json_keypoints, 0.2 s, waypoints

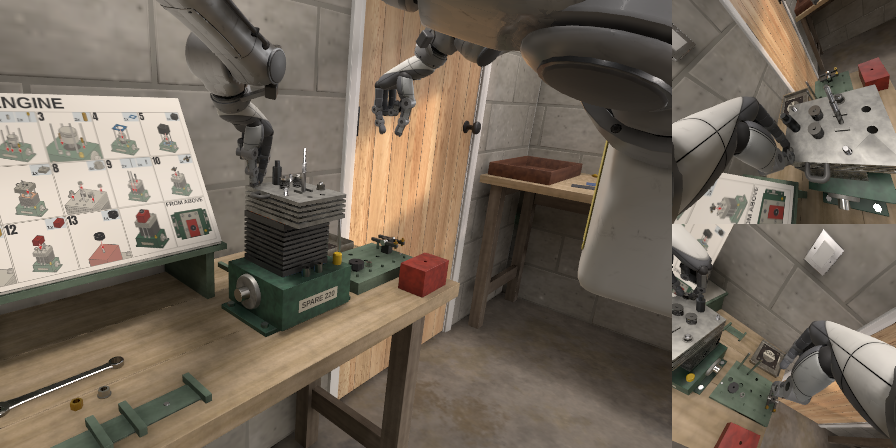R 592 -248 352, 0 0 -100, 100 0 0, 12, tips 15 31 134, 17 70 135, 7 47 80, -11 43 71. L 696 16 255, 0 0 -100, -49 87 0, 0, tips 17 -40 133, 18 -62 135, 7 -48 70, -11 -44 64. Base. Camera 43 512 422, 64 -71 -29, -73 -68 6
{"right": {"points": [591.2, -248.0, 471.9, 575.7, -247.6, 351.8, 607.7, -247.7, 351.9], "thumb": [15.3, 30.7, 134.2], "index": [16.6, 70.4, 135.5], "middle": [6.7, 47.5, 80.3], "ring": [-10.5, 43.2, 71.0]}, "left": {"points": [696.1, 16.2, 375.0, 691.4, 25.1, 255.0, 701.2, 7.7, 255.0], "thumb": [16.9, -39.9, 133.5], "index": [17.5, -61.9, 134.7], "middle": [6.8, -48.2, 69.7], "ring": [-10.7, -44.4, 63.6]}, "base": [0.0, 0.0, 0.000]}

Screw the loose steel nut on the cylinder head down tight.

{"right": {"points": [591.3, -248.0, 471.9, 575.7, -247.7, 351.9, 607.9, -247.8, 352.0], "thumb": [15.3, 30.2, 134.4], "index": [16.6, 70.2, 135.2], "middle": [6.6, 47.5, 80.4], "ring": [-10.6, 43.4, 70.8]}, "left": {"points": [697.8, 16.3, 374.2, 687.3, 26.9, 254.3, 706.4, 6.2, 254.1], "thumb": [15.9, -32.9, 134.5], "index": [16.4, -68.3, 135.7], "middle": [6.8, -47.1, 79.1], "ring": [-10.7, -42.8, 70.7]}, "base": [0.0, 0.1, 0.000]}
